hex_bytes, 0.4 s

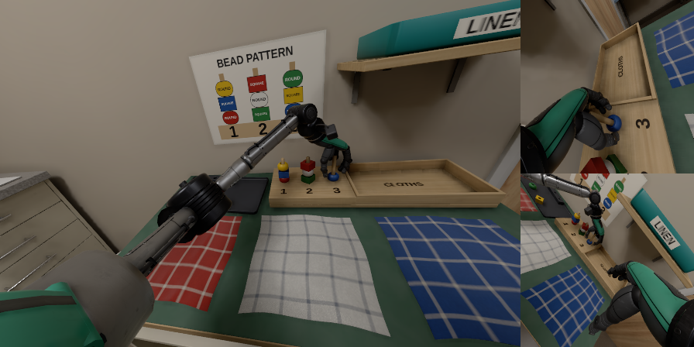R 365 115 149, 4 100 8, -20 -7 98, 96, tips 15 -12 123, 21 106 124, 4 106 125, -13 107 122, -28 104 102. L 197 306 486, 0 100 0, -96 0 -29, 46, tips 15 -16 125, 24 -77 126, 6 -77 126, -10 -40 66, -21 -39 60. Base. Head 32 17. Camera 380, -7 50 86, 99 14 0

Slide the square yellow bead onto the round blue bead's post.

8008008008008008000008008008008008008008008008008008008008008008007F68035978018017F2848800800800800800800800800800800800800800800800800800800800800
